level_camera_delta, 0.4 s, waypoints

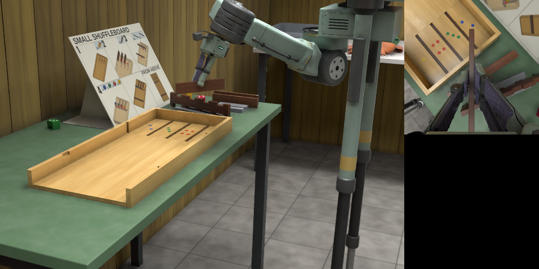R -1 398 1867, -37 91 -19, -45 0 90, 8. Base. Camera 543, 0 30 95, 100 -1 0

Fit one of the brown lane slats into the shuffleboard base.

R423500426499448501492
